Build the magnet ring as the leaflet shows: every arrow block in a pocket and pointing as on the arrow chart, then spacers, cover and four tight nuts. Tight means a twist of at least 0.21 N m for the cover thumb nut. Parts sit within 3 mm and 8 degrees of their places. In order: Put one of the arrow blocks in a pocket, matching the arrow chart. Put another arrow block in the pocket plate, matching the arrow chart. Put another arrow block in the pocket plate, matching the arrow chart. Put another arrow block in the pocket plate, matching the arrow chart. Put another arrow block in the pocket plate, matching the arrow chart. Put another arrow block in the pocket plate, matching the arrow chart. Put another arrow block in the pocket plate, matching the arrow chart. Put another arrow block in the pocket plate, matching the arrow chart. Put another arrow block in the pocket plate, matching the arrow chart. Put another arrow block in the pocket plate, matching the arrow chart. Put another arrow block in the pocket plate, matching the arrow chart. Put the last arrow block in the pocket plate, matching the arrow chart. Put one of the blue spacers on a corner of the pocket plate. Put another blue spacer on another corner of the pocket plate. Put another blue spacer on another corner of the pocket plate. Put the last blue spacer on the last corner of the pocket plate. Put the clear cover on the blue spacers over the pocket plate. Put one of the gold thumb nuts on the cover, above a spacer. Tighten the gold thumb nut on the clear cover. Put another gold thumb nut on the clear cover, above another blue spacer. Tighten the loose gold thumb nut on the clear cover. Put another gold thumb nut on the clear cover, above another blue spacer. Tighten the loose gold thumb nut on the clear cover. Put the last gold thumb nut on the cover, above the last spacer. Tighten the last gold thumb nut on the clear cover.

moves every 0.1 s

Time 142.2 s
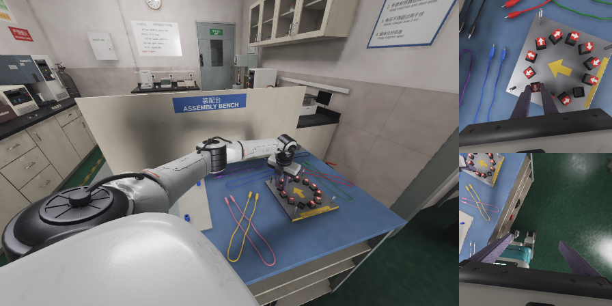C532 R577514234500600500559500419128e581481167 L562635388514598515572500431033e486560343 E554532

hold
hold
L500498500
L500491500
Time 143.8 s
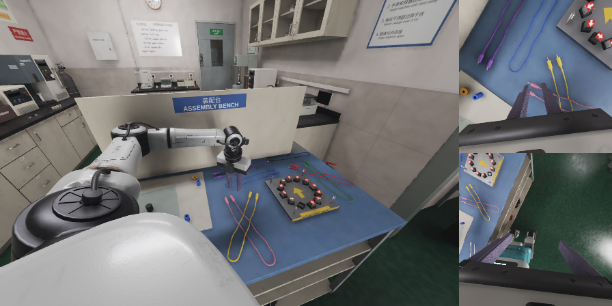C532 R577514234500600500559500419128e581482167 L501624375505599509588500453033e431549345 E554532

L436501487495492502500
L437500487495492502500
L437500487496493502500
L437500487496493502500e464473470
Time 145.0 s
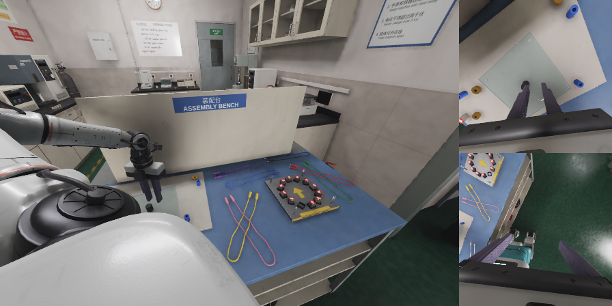C532 R577514234500600500559500419128e581481167 L418624358499600493599500487033e392519305 E554532

L438499487496493501500e492496478
L438499487496493501500e493498481
L439500487497492501500e494501484
L439500487497492501500e495504488
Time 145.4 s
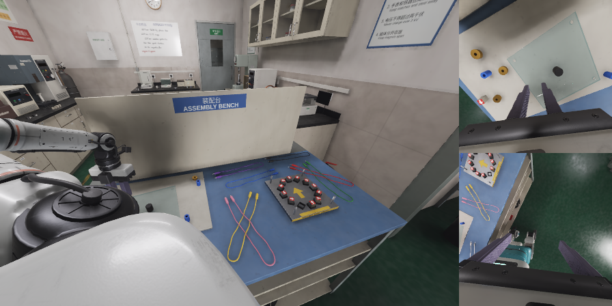C532 R577514234500600500559500419128e581481167 L391624352500599488600500499033e388519296 E554532

L438500487496492501500e496507492
L438500487496492501500e496511497
L439500488497492500500
L440500488497493500500
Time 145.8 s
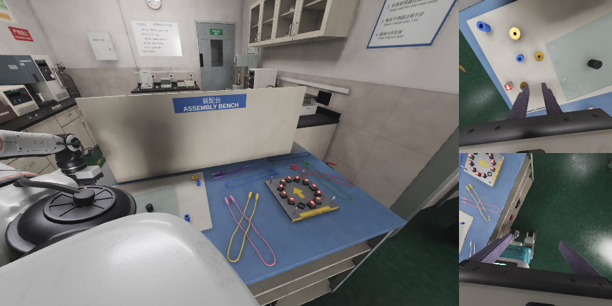C532 R577514234500600500559500419128e581482167 L367624347502599483599499510033e386524294 E554532

L443500488497493501500
L454504490497494501500
L466509493498496501500
L481512497499498501500
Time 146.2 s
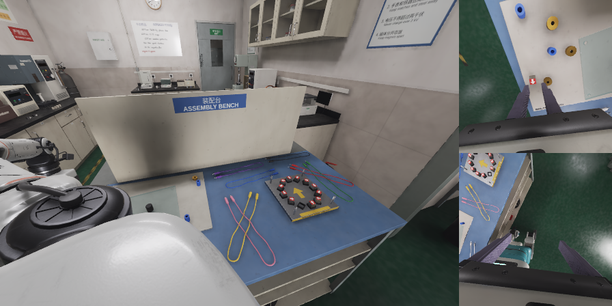C532 R577514234500600500559500419128e581482167 L345627342505598480598499519033e387534300 E554532

L493513500
L499508501
L499503500
hold
hold
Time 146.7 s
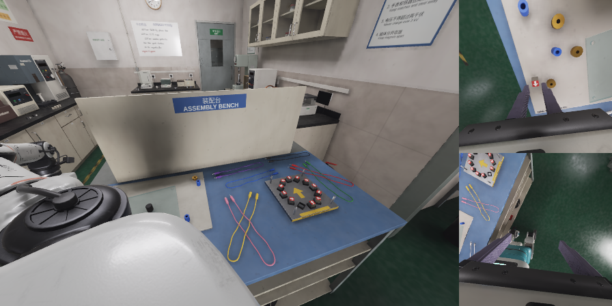C532 R577514234500600500559500419128e581482167 L345630342504598479598500519033e387538302 E554532

L500507502
L500514503
L500517503
L500514501
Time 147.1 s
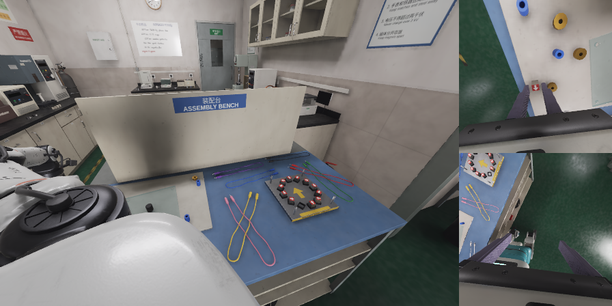C532 R577514234500600500559500419128e581482167 L345635343504598479598500519033e388542304 E554532

L500508500
hold
hold
L500500501500500500467
L500500500
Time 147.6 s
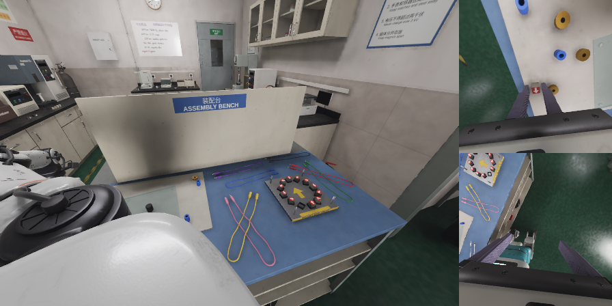C532 R577514234500600500559500419128e581482167 L344637343504598479598500519033e388543304 E554532

hold
hold
hold
hold
L500492500
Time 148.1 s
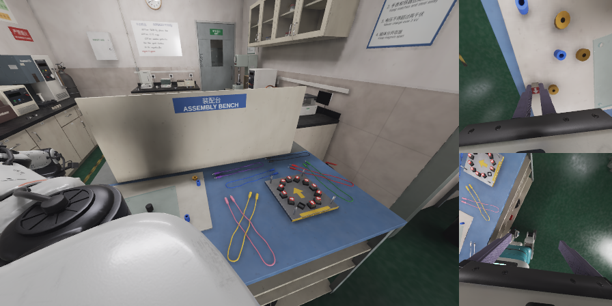C532 R577514234500600500559500419128e581482167 L345637343504598479598500519019e388543304 E554532

L501483500500501500500
L507471502500503500500
L515464504500507500500e496469488
L530472509500515500500e498469486
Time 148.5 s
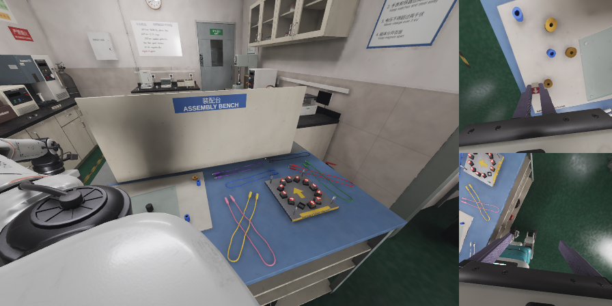C532 R577514234500600500559500419128e581482167 L347627344503598479599501516019e387533300 E554532

L545484514500522499500
L553494517499526499500
L556499519499528499500
L558500519500529499500e504491505
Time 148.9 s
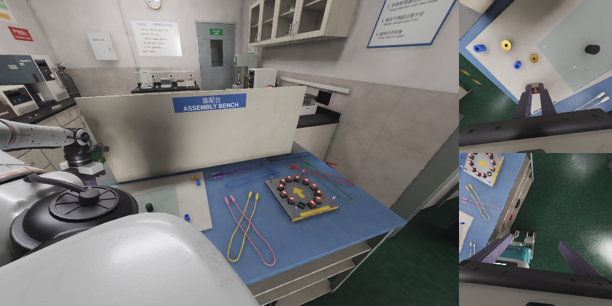C532 R577514234500600500559500419128e581481167 L369621351494598479597501476019e389521299 E554532

L557500519500529499500
L556500519500528499500
L557500519500528499500
L557500520500528499500e508505520
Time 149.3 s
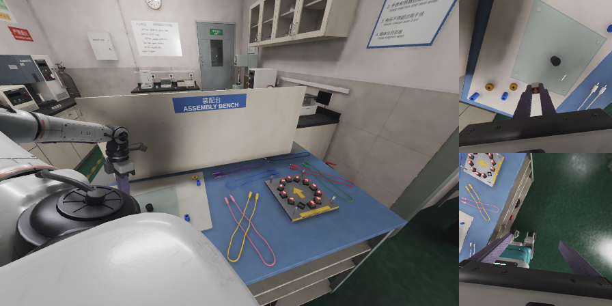C532 R577514234500600500559500419128e581481167 L392621358487598483580501441019e392519305 E554532

L557500520500528499500e509510523
L558500520500528499500e512511526
L557501519500528500500e514512527
L557500520500528500500e516515528
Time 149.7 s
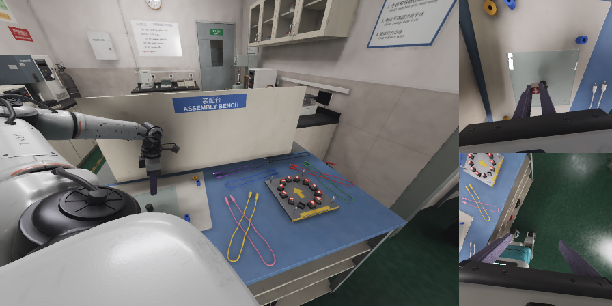C532 R577514234500600500559500419128e581482167 L420621368481598491543500410019e397524316 E554532

L558500520500529500500e519519530
L558500520500529500500
L558500520500528499500
L558500520500528499500
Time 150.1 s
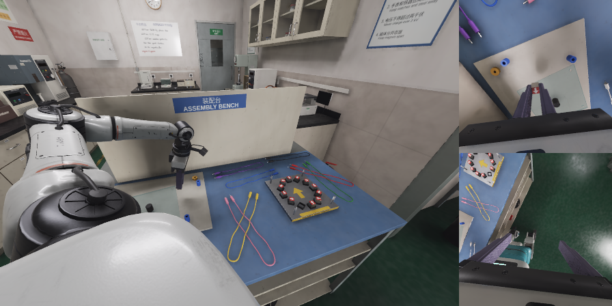C532 R577514234500600500559500419128e581482167 L446621377479598500500500400019e407533329 E554532

L558500520500528500500
L559500520500528500500
L559500520501529500500
L559500520501529500500
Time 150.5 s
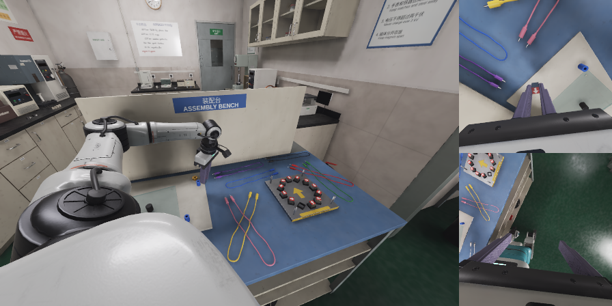C532 R577514234500600500559500419128e581482167 L472621386481598508457499410019e422544341 E554532

L559500519501528499500
L559500518500528499500
L559500516500529500500e544510512
L559499510501529500500e542507509
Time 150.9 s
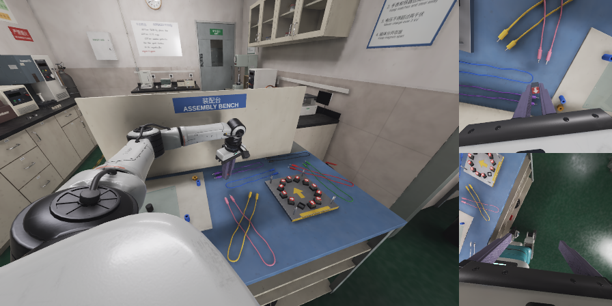C532 R577514234500600500559500419128e581482167 L495621393486598514426499432019e442552348 E554532

L558499504501528499500
L556500496501528499500
L555500490501529499500
L555499482500529500500
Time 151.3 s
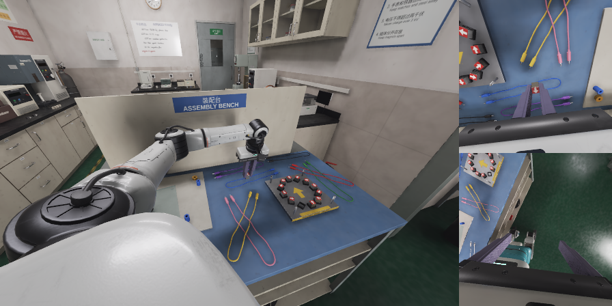C532 R577514234500600500559500419128e581481167 L520621394494598520405500470019e458554349 E554532

L555500476500528500500
L554500471500528499500
L553500468500529499500
L553500467500529500500
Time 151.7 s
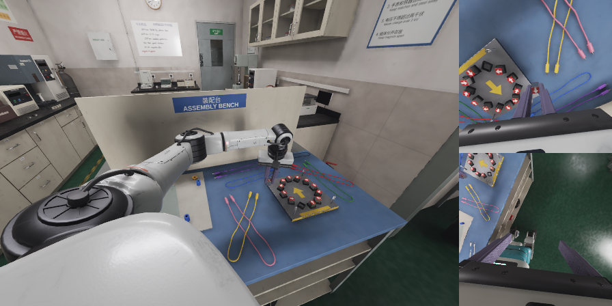C532 R577514234500600500559500419128e581481167 L547621381504598520402500520019e472555348 E554532

L553499467500528500500
L552499467500527499500
L548501469500526499500
L539506476500521500500
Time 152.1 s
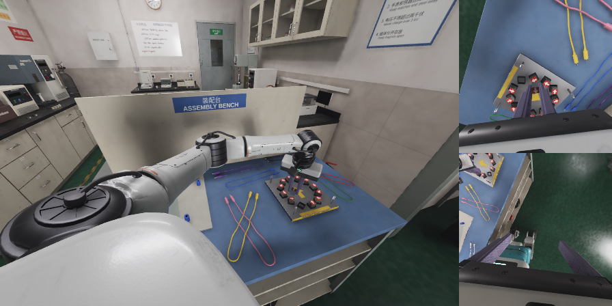C532 R577514234500600500559500419128e581481167 L570621366512598517419500558019e488556343 E554532

L528511483500515500500
L515514491500508499500
L504514497
L500508499
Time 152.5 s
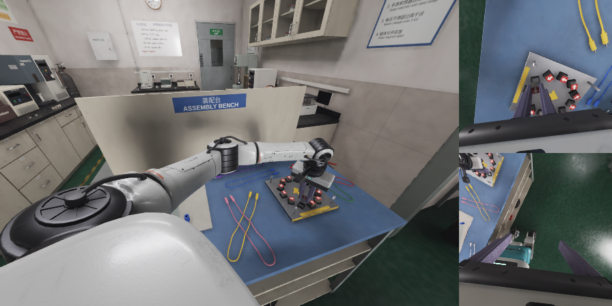C532 R577514234500600500559500419128e581481167 L578627362514598515428500569019e494558340 E554532

L500502500
hold
hold
L500503500
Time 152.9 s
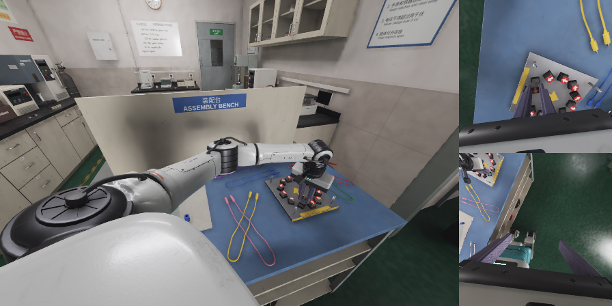C532 R577514234500600500559500419128e581481167 L578627362514598515428500569019e494558340 E554532

L500506500
L500509500
L500509501
L500508501
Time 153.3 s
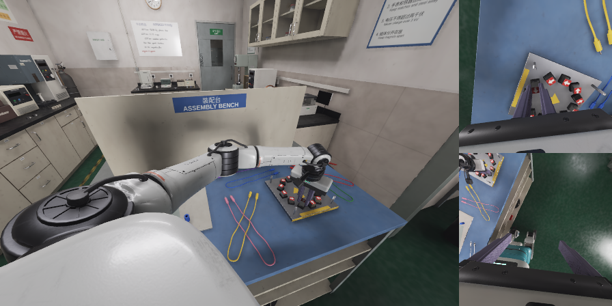C532 R577514234500600500559500419128e581481167 L578631362514598515428500569019e494560339 E554532

L500507500
L500507500
L499506500
hold
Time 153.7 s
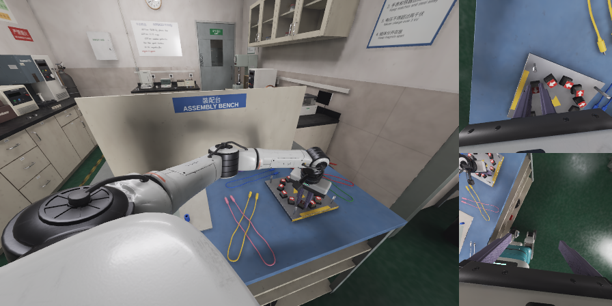C532 R577514234500600500559500419128e581481167 L578634362514598515428500569019e495561339 E554532

L500501500
hold
hold
L500501500500500500514
L500501500500500500508
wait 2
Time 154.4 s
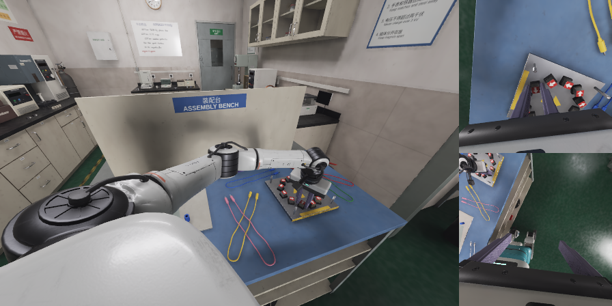C532 R577514234500600500559500419128e581481167 L578634362514598515428500569034e494561339 E554532

hold
hold
hold
hold
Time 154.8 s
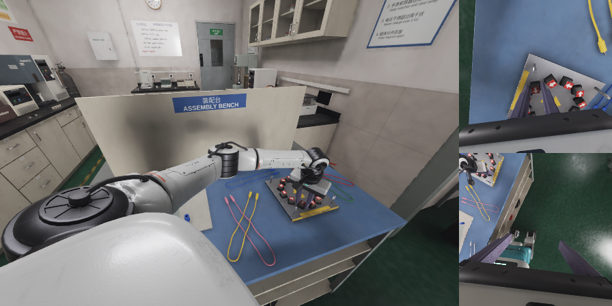C532 R577514234500600500559500419128e581481167 L578634362514598515428500569027e494561339 E554532

L500496500
L500489500
L496478501500499500506
L490467501500496500500
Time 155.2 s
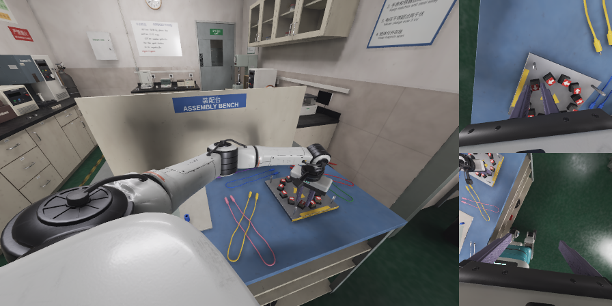C532 R577514234500600500559500419128e581481167 L577629362514598515427500569027e493559340 E554532

L477467501499490500500
L459479501499484501500
L446491502499479502500
L439498502498476502500
